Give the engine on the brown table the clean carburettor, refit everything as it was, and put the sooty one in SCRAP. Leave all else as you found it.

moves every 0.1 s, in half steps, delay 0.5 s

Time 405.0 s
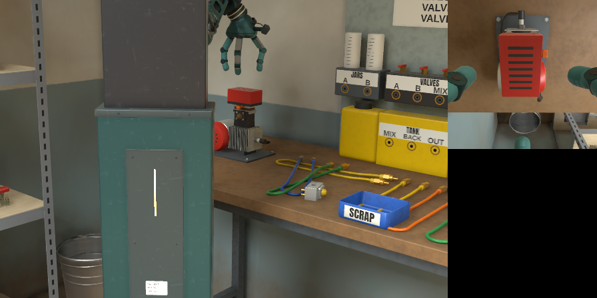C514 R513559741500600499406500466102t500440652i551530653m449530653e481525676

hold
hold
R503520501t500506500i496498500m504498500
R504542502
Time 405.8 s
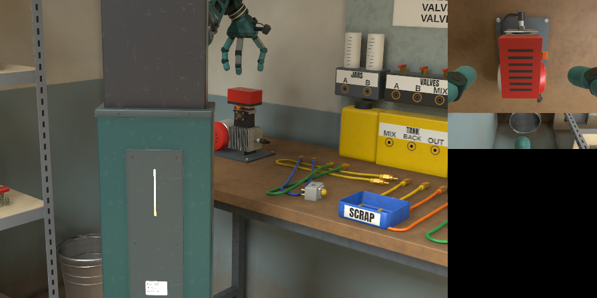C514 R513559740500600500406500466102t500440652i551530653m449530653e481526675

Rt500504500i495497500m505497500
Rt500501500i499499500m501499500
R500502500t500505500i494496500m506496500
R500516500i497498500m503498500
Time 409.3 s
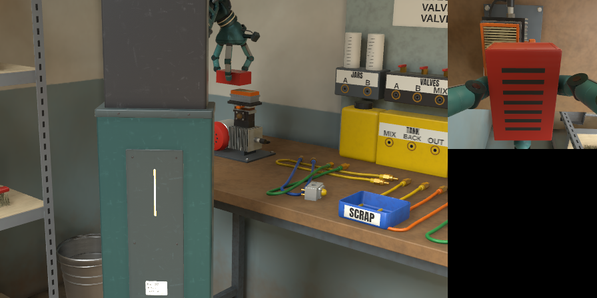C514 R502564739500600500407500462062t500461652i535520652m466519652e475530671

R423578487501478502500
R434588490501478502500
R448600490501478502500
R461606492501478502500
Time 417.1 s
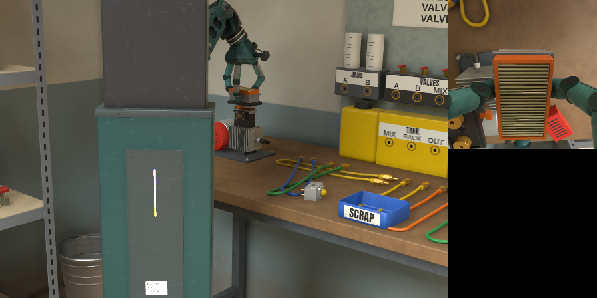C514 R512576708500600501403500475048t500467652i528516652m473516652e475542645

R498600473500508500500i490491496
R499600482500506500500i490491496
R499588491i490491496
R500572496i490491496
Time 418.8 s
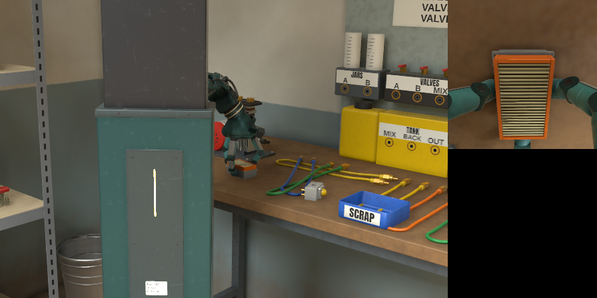C514 R511623685500600500401500488048t500467652i528516652m473516651e468545625

hold
Rm495503500
Rm497502501
R500498500
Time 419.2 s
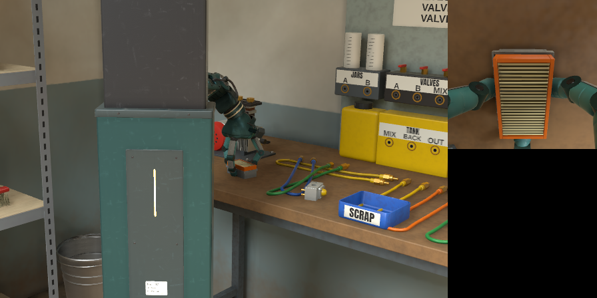C514 R511623685500600500401500488052t500465652i530517652m471516652e468545625

R500484500
R500468500
R500460500
R500462500t500499501
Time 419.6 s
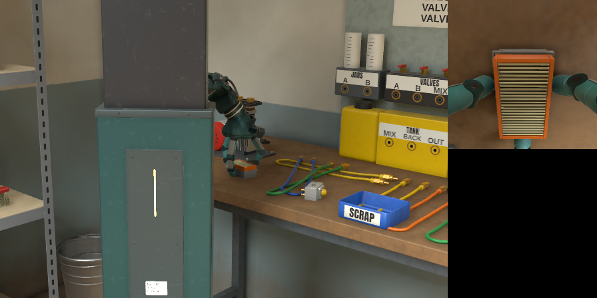C514 R511623685500600500401500488064t500460652i535520652m466520652e468545625

R500476500
hold
hold
R500500500
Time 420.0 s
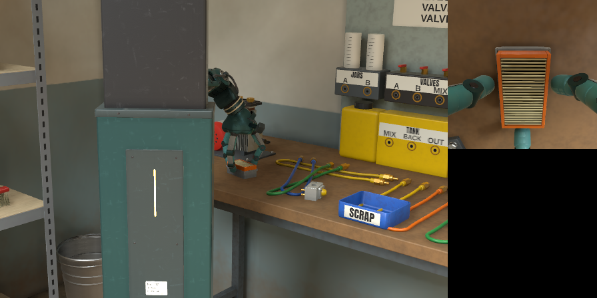C514 R511620685500600500401500488065t500459652i536521652m465520653e468545624

R500496500t500503500i498499500m503499500
R500478500500502500500t500509500i493496500m507496500
R499456503500504500500t500513500i490494500m510494500
R499426510502514499500t500513500i490494500m511494500
R499406519502522499500t500512500i490494500m511494500
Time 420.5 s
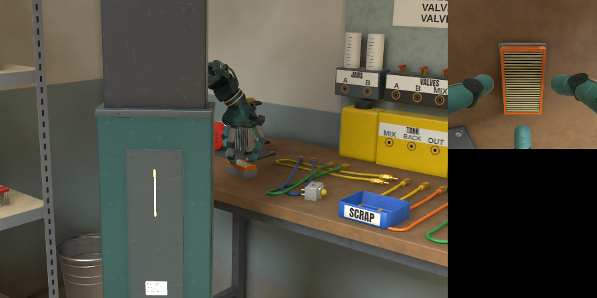C514 R511615685500600500401500488066t500458653i536521652m465520653e467545623

R501396534502532499500t500506500i496498500m505497500
R501398550502538499500t500504500i496498500m505497500
R501410571503540498500t500503499i498499499m503499499
R503424586504542500500t500506497i493496497m507496497
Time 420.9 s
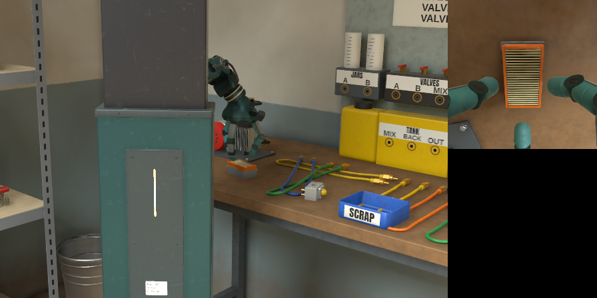C514 R511610685500600500401500489053t500466653i531518652m470517653e467545623

R501442598503542501500t500501500i499500500m501500500
R502458607501540502500t500498501i499499501
R502474612504540502500
R502486612505540501500
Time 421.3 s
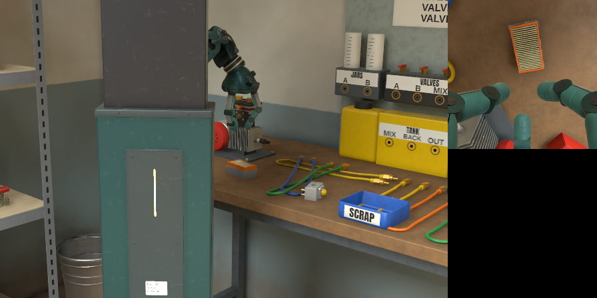C514 R511590691501600502401501510033t500477653i523513652m479512653e470544631

R502494600501532502500
R502496589495524503500
R501498578491516505500
R501500566493510504500
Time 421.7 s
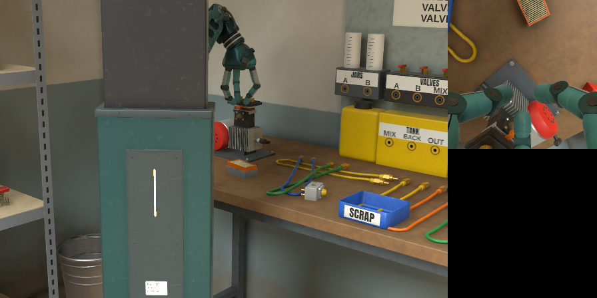C514 R511577711502600504408501539026t500479652i520511652m482510652e476538655

R500500548
R500500523
R499500505500500500500
hold
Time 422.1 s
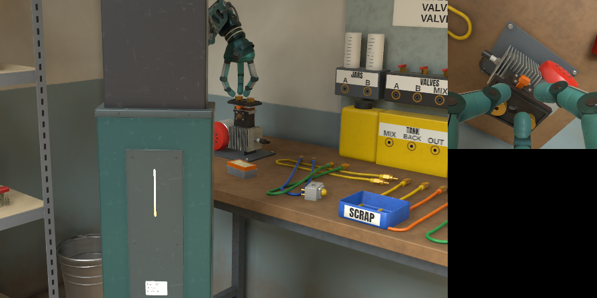C514 R512575732502600503420500560028t500478653i520511653m481511652e480524677

hold
R502508499t500501500
R502514499
R502516499501500502500
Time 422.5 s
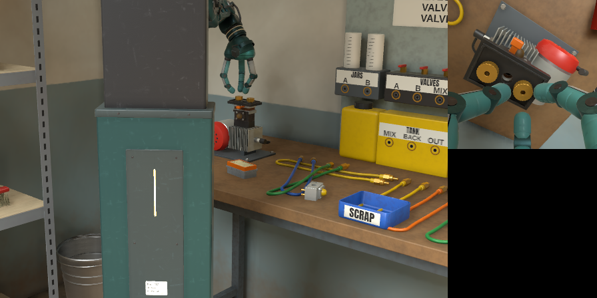C514 R512575743501600500423500563028t500478653i519511653m481511652e483510690

R500514500
R499514498
R499514498
hold
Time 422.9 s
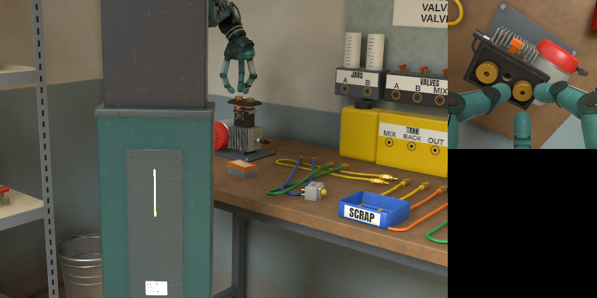C514 R511576743501600500423500563028t500478653i519511653m481511652e483510690

hold
hold
Rt500506500i496497500m504498500
R500500500
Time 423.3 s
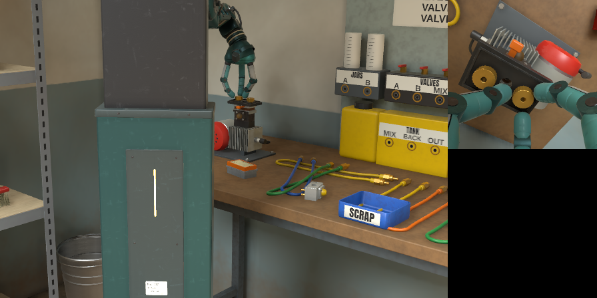C514 R512579743500600500423500564028t500478653i519511653m481511652e483509691

Rt500506500i495497500m504497500
Rt500501500i495497500m505497500
Rt500504498i496498498m504498498
Rt500509495i490494494m510494494
Rt500514493i485491491m515491491
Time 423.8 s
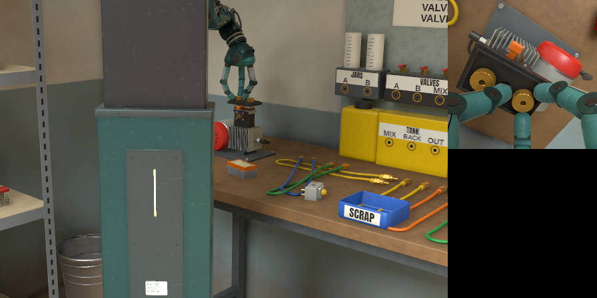C514 R512580743500600500423500563026t500479653i519511653m481511653e483509691

Rt500515493i484491490m516490490
R500500500500476500500
R500500500500434500500
R500498500500402500500
R500498500500390500500t500513494m515491492
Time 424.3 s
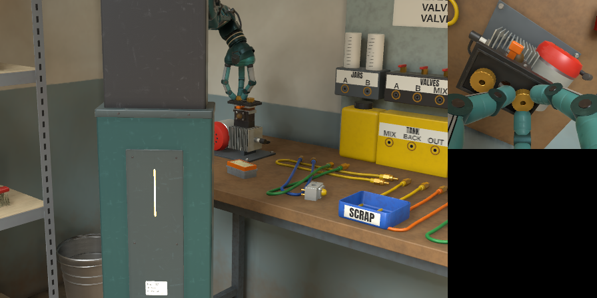C514 R512580743500600500423500563019t500483653i515509653m484509653e483509691

R499500498502386499500
R499500498502384499500
R499500498502384499500
R499500498500386500500
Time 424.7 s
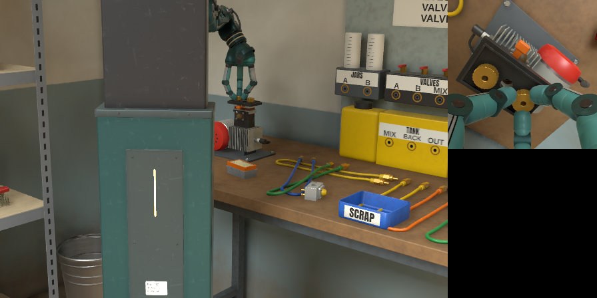C514 R512580743499600500411499546017t500484652i515509652m485508652e482514687

R499498498500406500500
R501498497502450499500
R501500497503484501500
hold
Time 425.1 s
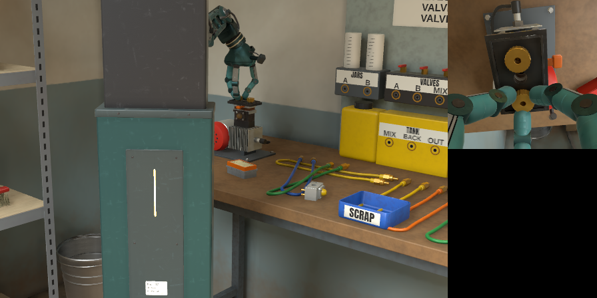C514 R512580743500600500406499467017t500484653i515509652m485509652e479528673

hold
Rt500508497i492495496m508495496
Rt500501500i499499500m501499500
Rt500499500i501500500m499500500
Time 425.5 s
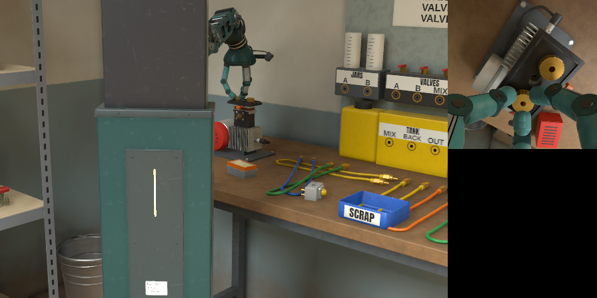C514 R512580743501600500444500417017t500484653i515509652m485509652e481532666

Rt500499500i501501500m499501500
R500500500t500498499i502501499m499501499
Rt500498499i502501499m498501499
Rt500493499i505503500m495503499
Rt500495500i504502501m495503500
Rm497502501
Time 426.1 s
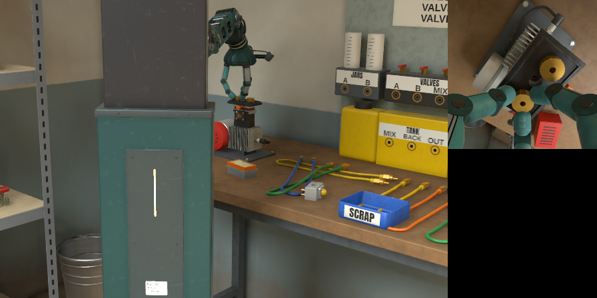C514 R512580743500600501444501417020t500482653i516509652m484510653e481532666

hold
R500500500498520501500
R500498500498560501500
R498498501500590500500
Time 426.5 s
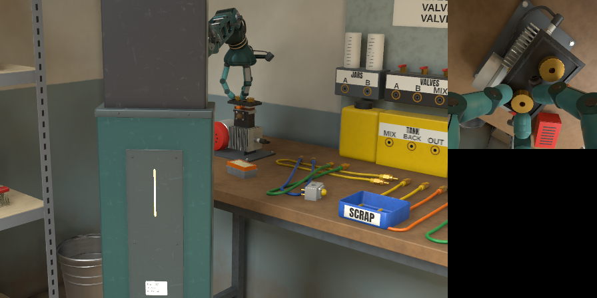C514 R512580743500600501444500417028t500478652i519511652m481511652e481532666

R498500501500604500500
R499498503499586498500
R501498502499546498500
R500500500499514498500
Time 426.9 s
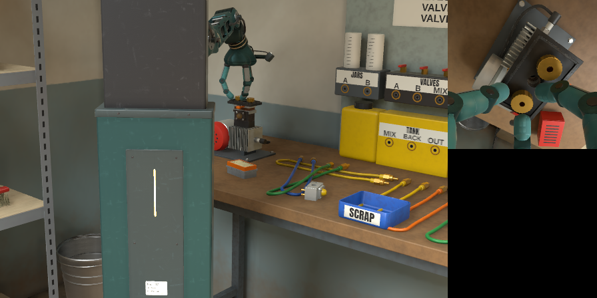C514 R512580742500600500436500423032t500476653i521512652m478513653e481532666

hold
hold
R516498504
R531498505
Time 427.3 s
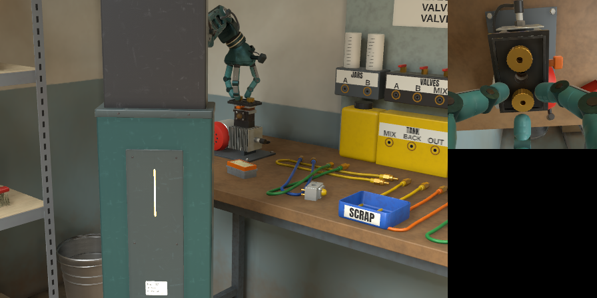C514 R512580743500600500403500477032t500476653i521512652m478512653e479527674

R526500492
R505500476
R486500471
R472502472m503498499
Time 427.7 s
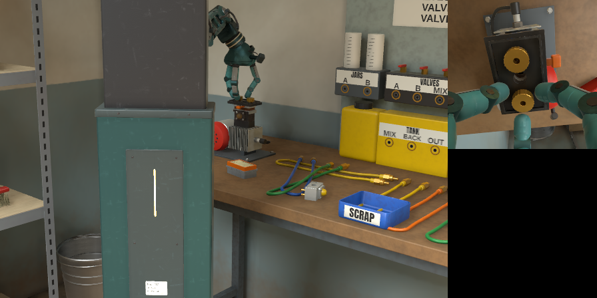C514 R512580743500600500402500479032t500476653i521512652m478512653e479526675

R466502480m507496498
R466502494m509495497
R471500514
R480502525m501499500
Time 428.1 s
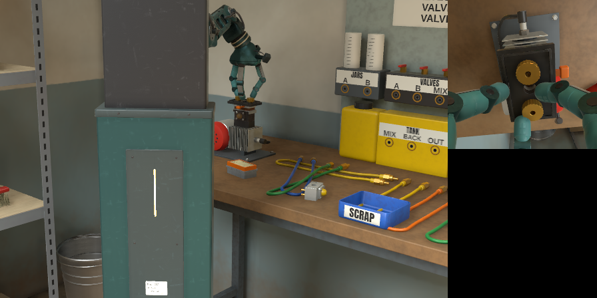C514 R516579741500600501402500479035t500476653i521512652m474515654e481527674

R489500536m499501500
R496500541501498502500m498501501
R507500535t500507498
R520500523t500506498
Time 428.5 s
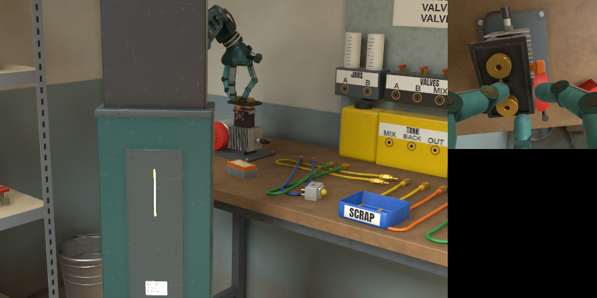C514 R509579739501600500402501479031t500475653i521512652m480512652e478529671

R532500507t500501499
R538498494t500499500
R538500483
R531500478i493496498
